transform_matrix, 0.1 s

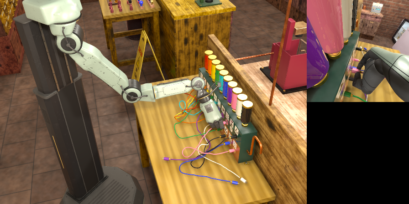R 659 409 132, 22 35 -91, 69 -71 -11, 2, tips 22 40 129, 25 68 131, 8 55 75, -14 52 67. Base. Camera 1251 -811 1331, -52 60 -61, 78 62 -6
matrix: 0.688 0.692 0.219 0.659 0.604 -0.714 0.355 0.409 0.402 -0.111 -0.909 0.132; gripper: 0.002; thumb: 0.022 0.040 0.129; index: 0.025 0.068 0.131; middle: 0.008 0.055 0.075; ring: -0.014 0.052 0.067
base: 0.000 0.000 0.000

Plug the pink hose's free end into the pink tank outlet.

matrix: 0.688 0.692 0.219 0.660 0.604 -0.713 0.355 0.411 0.402 -0.112 -0.909 0.133; gripper: 0.001; thumb: 0.024 0.051 0.124; index: 0.027 0.058 0.126
